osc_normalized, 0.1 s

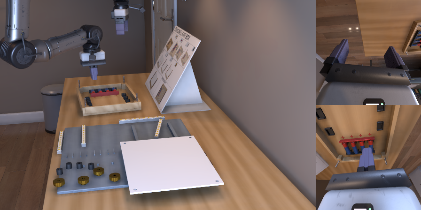R 161 43 96, 1 0 -100, -91 -42 0, 0. L 222 406 230, 0 0 -100, 0 -100 0, 94. Base. Camera 595 -1625 521, -10 95 -31, 100 9 -3

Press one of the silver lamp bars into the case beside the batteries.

[0.078, -0.093, 0.004, 0.003, -0.002, 0.103, 0.68, 0.000, 0.000, 0.000, 0.000, 0.000, 0.000, -1.00, 0.000, 0.000, 0.000]
